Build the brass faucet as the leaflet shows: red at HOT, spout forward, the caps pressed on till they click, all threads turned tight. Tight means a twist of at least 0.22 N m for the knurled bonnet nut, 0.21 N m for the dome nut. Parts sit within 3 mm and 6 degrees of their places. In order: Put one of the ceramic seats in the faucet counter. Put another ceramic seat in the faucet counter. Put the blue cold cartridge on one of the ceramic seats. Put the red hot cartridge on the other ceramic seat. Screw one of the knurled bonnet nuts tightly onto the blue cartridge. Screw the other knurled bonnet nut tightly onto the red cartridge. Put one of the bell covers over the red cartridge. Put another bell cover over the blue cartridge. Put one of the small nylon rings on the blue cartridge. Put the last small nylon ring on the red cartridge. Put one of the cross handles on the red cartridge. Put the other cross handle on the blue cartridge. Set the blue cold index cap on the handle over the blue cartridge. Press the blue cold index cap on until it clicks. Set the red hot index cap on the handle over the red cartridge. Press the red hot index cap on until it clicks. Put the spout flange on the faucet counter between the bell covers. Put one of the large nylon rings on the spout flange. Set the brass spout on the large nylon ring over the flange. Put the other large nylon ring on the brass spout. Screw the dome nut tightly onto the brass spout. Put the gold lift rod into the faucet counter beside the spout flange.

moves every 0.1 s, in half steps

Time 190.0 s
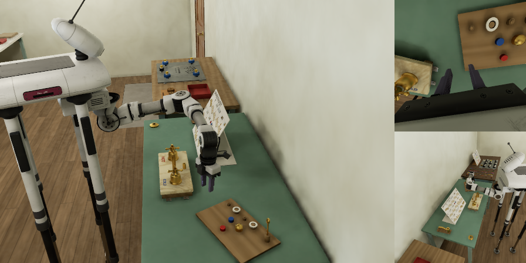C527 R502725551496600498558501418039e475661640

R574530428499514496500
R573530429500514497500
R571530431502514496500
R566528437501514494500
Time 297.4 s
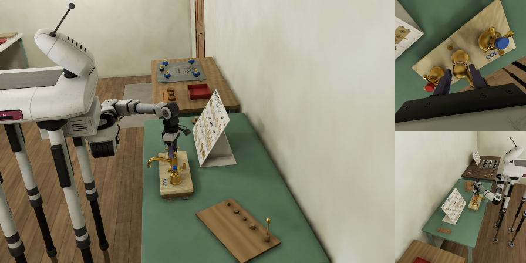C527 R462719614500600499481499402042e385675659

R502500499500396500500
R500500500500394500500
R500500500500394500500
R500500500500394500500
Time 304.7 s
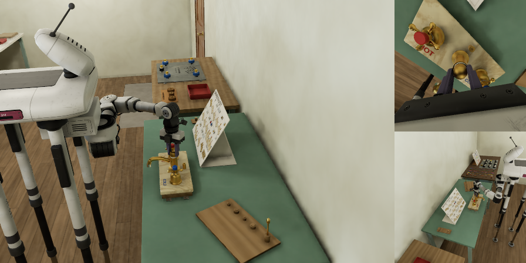C527 R462719614500600499587499451031e384671659

R500500500500518500500
R500500500500516500500
R500500500500516500500
R500500500500512500500
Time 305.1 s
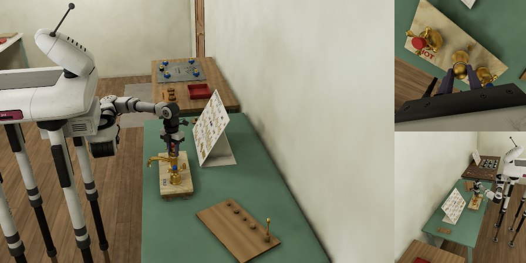C527 R462719614500600499582499443031e384671659

hold
hold
R500500500500502500513
hold
hold
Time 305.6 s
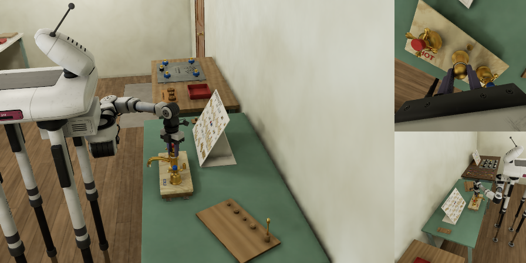C527 R462719614500600499580499440030e384671659

hold
hold
hold
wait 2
R504472495500502500487
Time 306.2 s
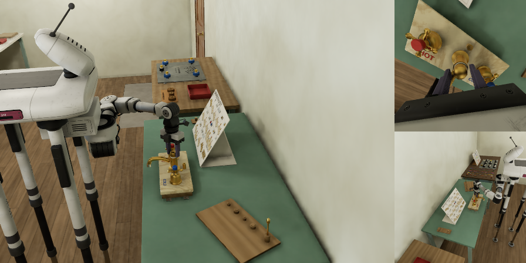C527 R462719614500600499580499440043e384671659

R511446488500506500500
R529442465500510500500
R546454441500514500500
R562472425500516500500
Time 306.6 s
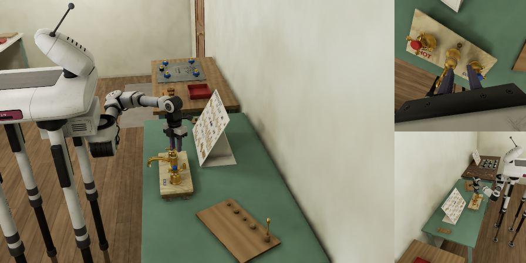C527 R468708607500600499575499434030e395664659

R567492418500516500500
R569502417499516498500
R567506418499516498500
R567506418500516500500
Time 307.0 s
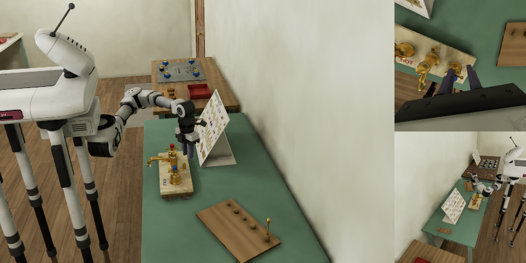C527 R482708589500600499567499426030e420661654

R569506417502514499500
R569506417500514497500
R567506418499516498500
R567504418499516498500
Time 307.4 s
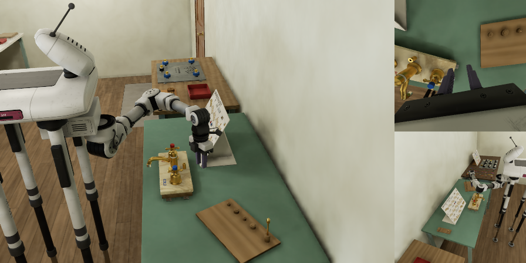C527 R497709571500600499558499418030e443659643

R567504418499516498500
R567506418499516498500
R567506418500516500500
R567506418500516500500
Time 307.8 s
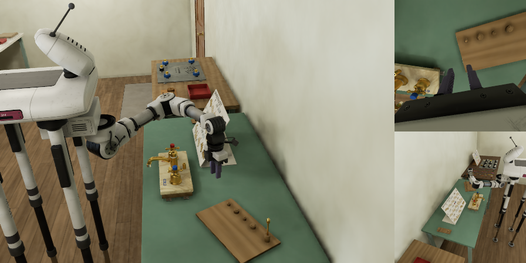C527 R511710554500600499548499412030e460659628

R567504418500516497500
R567506418500516497500
R567506418499516498500
R569506420499516498500
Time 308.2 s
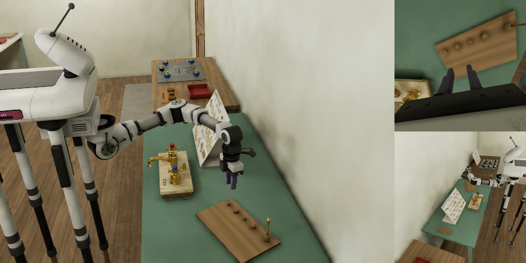C527 R526711536500600499537499407030e473660609

R569506420499516498500
R569506417500516500500
R567506418500516500500
R567506418499516498500
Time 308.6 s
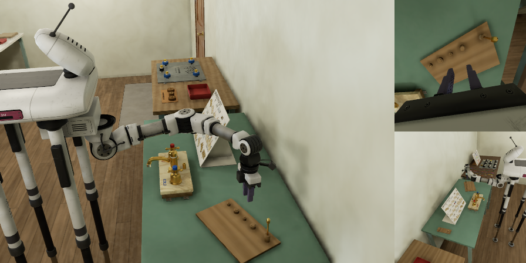C527 R540712518500600499526499403030e482661586

R567506421499516498500
R563506429500514497500
R552508439500512497500
R534514461499508498500
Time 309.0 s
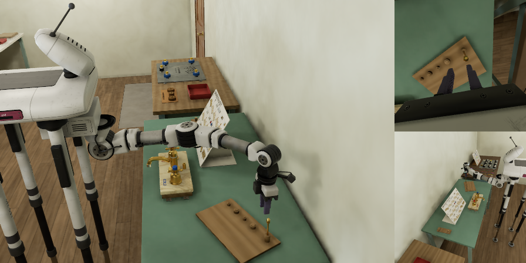C527 R553714502500600499515499401030e483663559

R519520482499504498500
R509516496
hold
hold
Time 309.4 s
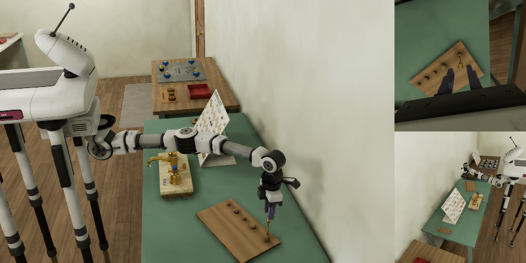C527 R556717500501600499513499401030e482665553

hold
hold
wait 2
R500522500
R500544500
